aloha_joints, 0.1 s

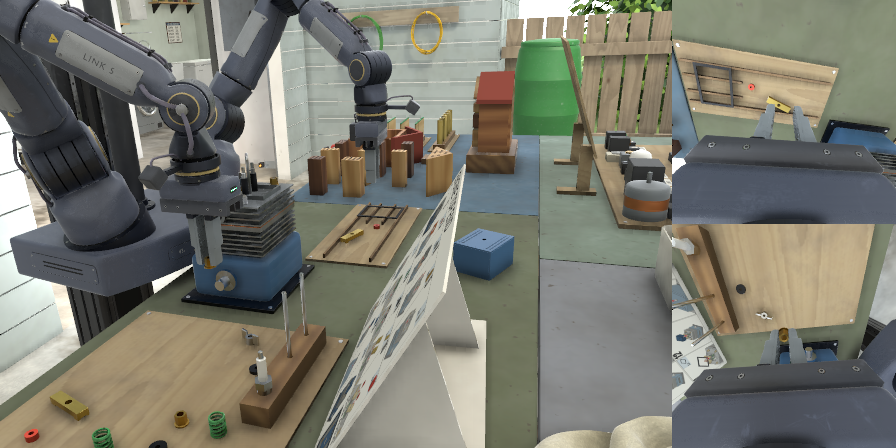R joints 33 22 41 116 -42 57 -65, 389 -233 147, 0 0 -100, -99 -13 0, 13. L joints 12 25 16 104 -32 57 -147, 446 242 155, 0 0 -100, 22 -98 0, 26. Torso joints 524. Base. Camera 926 -806 462, -45 82 -34, 88 47 -5
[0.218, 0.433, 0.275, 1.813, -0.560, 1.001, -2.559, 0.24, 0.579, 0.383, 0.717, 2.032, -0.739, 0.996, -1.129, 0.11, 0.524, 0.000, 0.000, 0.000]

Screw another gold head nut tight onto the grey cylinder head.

[0.218, 0.433, 0.275, 1.813, -0.560, 1.001, -2.559, 0.24, 0.574, 0.338, 0.781, 2.061, -0.695, 1.036, -1.260, 0.00, 0.524, 0.000, 0.000, 0.000]
